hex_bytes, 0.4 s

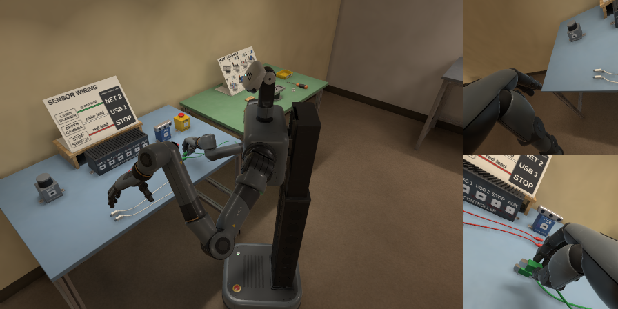R -243 1015 1373, -31 93 17, -52 -32 80, 6, tips 16 37 123, 25 61 125, 6 58 125, -13 42 56. L -333 749 753, 0 100 0, 100 0 -5, 96, tips 17 13 122, 29 -106 123, 6 -107 125, -18 -107 121. Base. Camera 1091, 0 60 80, 100 0 0

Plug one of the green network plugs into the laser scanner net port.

8648C55C6800800800FFF800800800800800800800800800800800800800800800800800800000800800800800800800800800800800800800800800800
